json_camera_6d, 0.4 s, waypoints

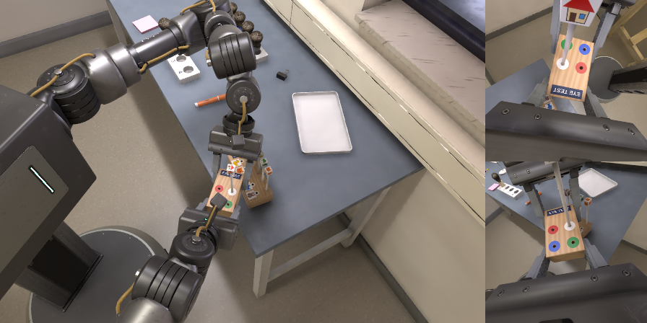R -47 102 804, 21 -31 93, 96 22 -14, 60. L -28 45 841, -14 89 43, -97 -22 14, 60. Camera 892, 0 -55 -84
{"right": {"position": [-0.047, 0.102, 0.804], "rotation": [0.165, -0.925, -0.341, 0.964, 0.224, -0.142], "gripper": 0.060}, "left": {"position": [-0.028, 0.045, 0.841], "rotation": [-0.221, 0.394, -0.892, -0.966, -0.217, 0.143], "gripper": 0.060}}

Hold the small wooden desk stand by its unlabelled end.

{"right": {"position": [-0.047, 0.102, 0.803], "rotation": [0.159, -0.926, -0.343, 0.964, 0.220, -0.148], "gripper": 0.050}, "left": {"position": [-0.028, 0.044, 0.841], "rotation": [-0.213, 0.394, -0.894, -0.968, -0.206, 0.140], "gripper": 0.077}}
